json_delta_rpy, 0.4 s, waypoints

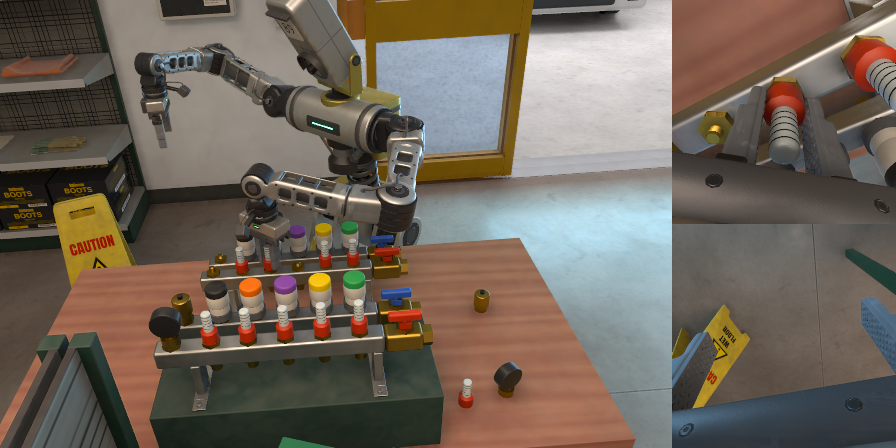R 320 -440 1099, 0 0 -100, 65 76 0, 110. L 452 137 985, 0 0 -100, 7 -100 0, 27. Base. Camera 1109 989 1759, -61 -58 -54, -67 74 -5

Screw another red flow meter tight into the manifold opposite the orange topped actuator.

{"right": {"position": {"x": 0.6, "y": -0.1, "z": -0.2}}, "left": {"position": {"x": 0.6, "y": -0.9, "z": 0.1}, "rotation": {"roll": 0.0, "pitch": 0.0, "yaw": -49.0}, "grip": 0.00}}
